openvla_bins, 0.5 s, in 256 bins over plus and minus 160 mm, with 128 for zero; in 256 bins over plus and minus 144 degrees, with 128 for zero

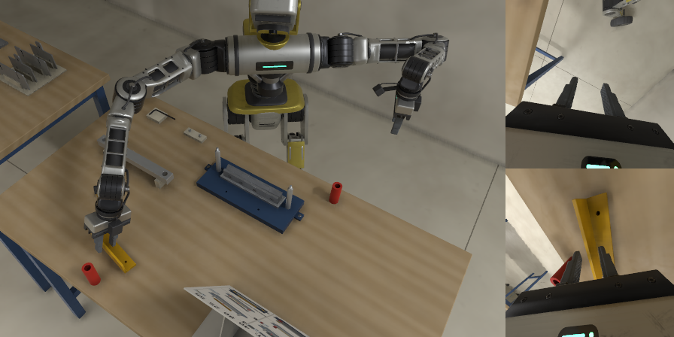R -407 210 1211, -26 78 57, 66 -29 69, 32. L 440 -136 1351, -1 64 77, 27 -74 62, 44. Base. Camera 1119, 1 -64 -77

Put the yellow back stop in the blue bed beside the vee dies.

126 136 135 128 128 128 74 128 128 128 128 128 128 102 128 128 128
